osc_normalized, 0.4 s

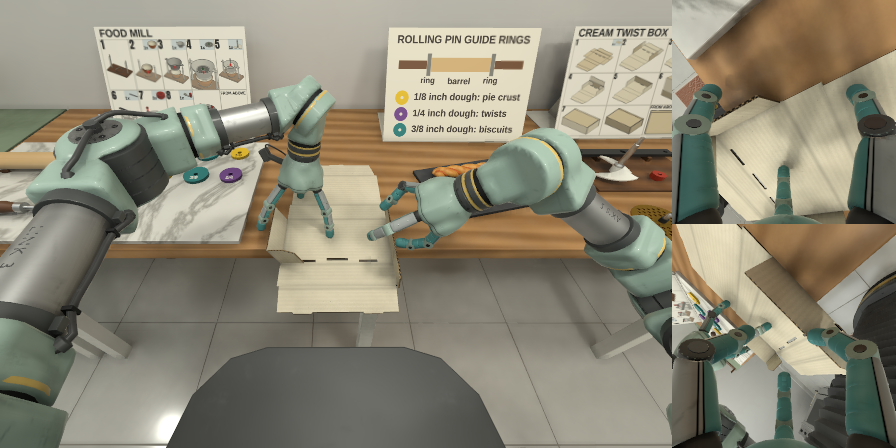R 475 -98 80, 26 61 -75, -94 -2 -34, 69, tips 0 -45 147, 33 20 147, -38 23 146. L 562 83 23, -9 16 -98, 100 1 -9, 142, tips 0 82 146, 71 -41 147, -71 -42 147. Base. Head 0 46. Camera 123 0 465, 68 0 -73, 0 -100 0

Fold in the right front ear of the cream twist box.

[-0.315, 0.012, -0.134, -0.030, 0.019, 0.142, -0.04, 0.000, 0.000, 0.000, 0.034, 0.006, -0.002, 0.000, 0.000, 0.000, -0.001, -0.002, 0.001, 0.000, 0.000, 0.000, -1.00, 0.000, 0.000, 0.000, 0.000, 0.000, 0.000, 0.002, 0.006, 0.001, 0.000, 0.000, 0.000, 0.000, 0.000]
